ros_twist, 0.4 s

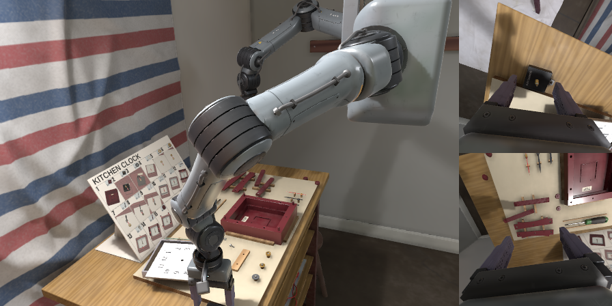R 483 -229 258, 0 0 -100, 0 100 0, 94. L 336 406 42, -2 -1 -100, 98 18 -2, 74. Base. Camera -9 960 697, 41 -83 -37, -90 -42 -6

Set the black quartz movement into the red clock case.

right_twist: {linear: {x: 0.000, y: 0.000, z: 0.000}, angular: {x: 0.00, y: 0.00, z: 0.00}}
right_gripper: {position: 0.094}
left_twist: {linear: {x: 0.007, y: 0.000, z: -0.011}, angular: {x: 0.01, y: -0.04, z: -0.23}}
left_gripper: {position: 0.074}
cmd_vel: {linear: {x: 0.000, y: 0.000}, angular: {z: 0.000}}
